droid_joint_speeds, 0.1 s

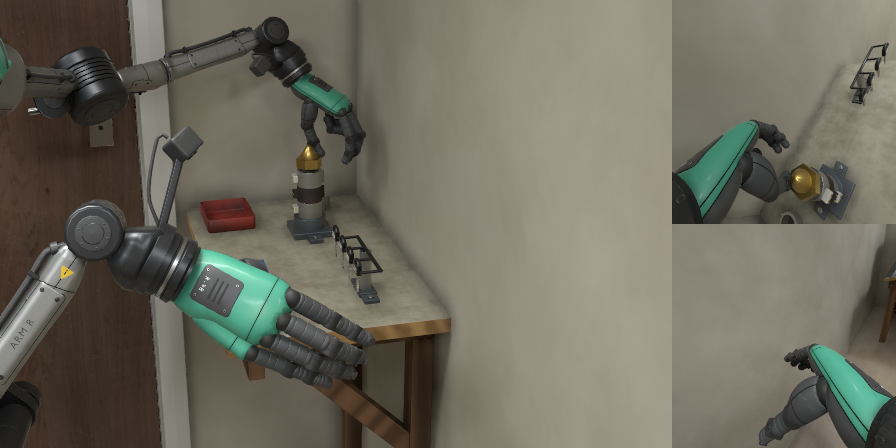R joints 7 23 4 141 11 -82 89, 495 -244 247, 65 50 -57, 58 -81 -6, 96, tips 15 -12 123, 21 106 124, 4 106 125, -13 107 122, -28 104 102. L joints 58 53 -16 44 73 -75 -51, 574 571 142, 2 0 -100, -93 36 -1, 34, tips 8 -31 121, 24 -80 125, 6 -81 125, -10 -40 66, -21 -39 60. Torso joints 270. Base. Camera 432 -1109 692, 9 92 -37, 100 -9 0

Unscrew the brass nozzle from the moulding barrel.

[0.01, 0.00, 0.01, -0.05, 0.02, 0.03, -0.01, 0.00, 0.000, 0.000, 0.000, 0.000, 0.000, 0.000, 0.000, 0.000, 0.000, 0.000, 0.000, 0.000, 0.000, 0.000, 0.000, -0.43, 0.19, 0.24, 0.35, 0.32, -0.16, -0.23, 0.40, 0.000, 0.042, -0.004, 0.000, 0.000, 0.000, 0.000, 0.000, 0.000, 0.000, 0.000, 0.000, 0.000, 0.000, 0.000, 0.000, -0.002, 0.002, 0.02]
